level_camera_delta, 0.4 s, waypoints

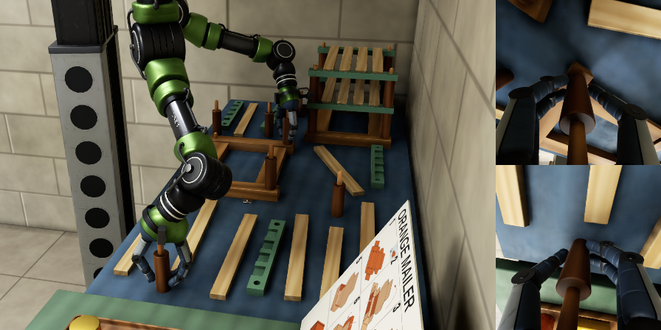R -167 656 887, -9 100 0, 100 9 2, 24, tips 0 -22 146, 12 19 147, -12 20 147. L 120 627 1554, 2 100 -1, 29 -2 -96, 26, tips 0 22 144, 12 -22 146, -12 -21 146. Base. Camera 688, 0 43 91, 100 0 0

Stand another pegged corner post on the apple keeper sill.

R500490500500499500482t500520492i500484494m500485495 L500460500499501500517t500509501i500492500m500491500 B500500500
